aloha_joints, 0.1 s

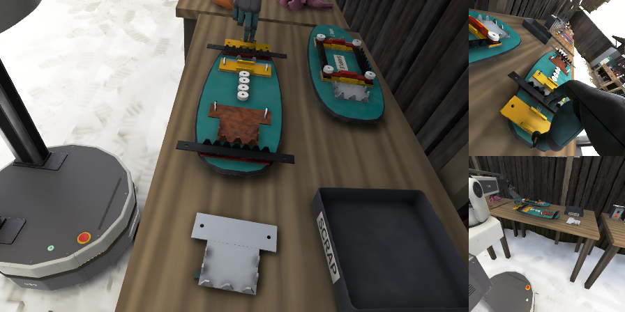R joints -28 85 251 -33 -103 116, 706 229 934, -1 -1 -100, -1 -100 1, 58, tips 15 11 122, 24 84 123, 7 84 123, -9 31 78, -18 32 70. Torso joints 693. Base. Camera 684 -661 1338, 3 68 -73, 99 7 10
[-0.485, 1.489, 0.251, -0.575, -1.803, 2.019, 0.62, 0.015, 0.011, 0.122, 0.024, 0.084, 0.123, 0.007, 0.084, 0.123, -0.009, 0.031, 0.078, -0.018, 0.032, 0.070, 0.693, 0.000, 0.000, 0.000]

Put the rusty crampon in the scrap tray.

[-0.447, 1.503, 0.220, -0.616, -1.721, 1.871, 0.82, 0.015, 0.001, 0.122, 0.024, 0.094, 0.122, 0.007, 0.095, 0.123, -0.008, 0.031, 0.078, -0.018, 0.032, 0.070, 0.693, 0.000, 0.000, 0.000]
